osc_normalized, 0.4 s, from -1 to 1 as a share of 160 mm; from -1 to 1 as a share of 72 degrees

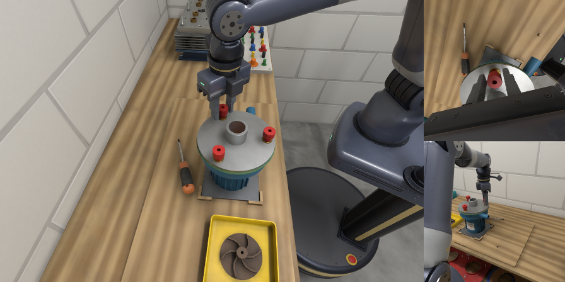R 454 343 213, 1 0 -100, -36 -93 -1, 35. Base. Camera 262 693 596, 33 -52 -78, -85 -53 0

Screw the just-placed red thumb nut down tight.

[-0.002, 0.002, -0.003, -0.002, 0.000, -0.154, 1.00, 0.000, 0.000, 0.000]
